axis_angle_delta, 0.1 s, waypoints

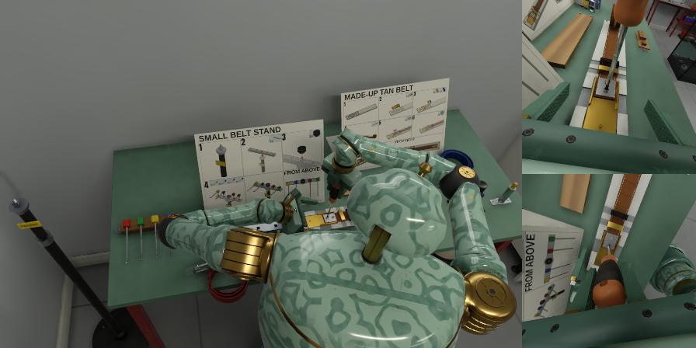R 431 52 180, 0 0 -100, -58 -82 0, 33. L 412 84 42, 35 -84 -42, -92 -38 0, 110. Base. Camera -340 147 1188, 61 11 -79, 21 -98 3

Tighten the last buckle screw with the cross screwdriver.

right position: 0.0 -0.1 -0.2; rotation: 0.00 0.00 -1.00 42.7; gripper: 0.0
left position: 0.0 0.0 0.0; rotation: 0.90 0.28 0.33 0.3
base: 0.0 0.0 0.0
